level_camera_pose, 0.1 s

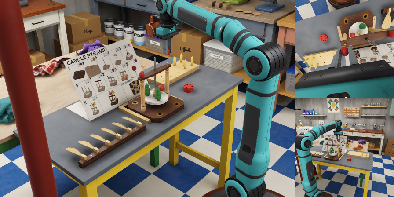R 75 630 1604, 0 100 0, -68 0 -73, 22. Base. Camera 904, -1 48 88, 100 3 0
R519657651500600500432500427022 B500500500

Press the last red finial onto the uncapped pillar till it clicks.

R519662651500600500432500427000
